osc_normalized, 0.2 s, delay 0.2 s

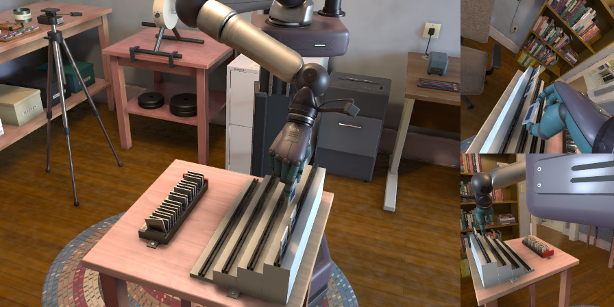R 597 -19 164, 0 0 -100, 91 -42 0, 29, tips 15 16 124, 15 76 125, 7 44 69, -10 41 61, -21 39 56. Base. Camera 1408 -150 720, -86 -1 -51, -2 100 2

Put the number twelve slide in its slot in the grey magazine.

[-0.094, -0.337, -0.001, -0.002, -0.005, -0.447, 0.71, 0.000, 0.000, 0.000, 0.000, 0.000, 0.000, 0.000, 0.003, -0.006, 0.000, 0.003, -0.006, -0.002, 0.006, -0.002, 0.000, 0.000, 0.000]
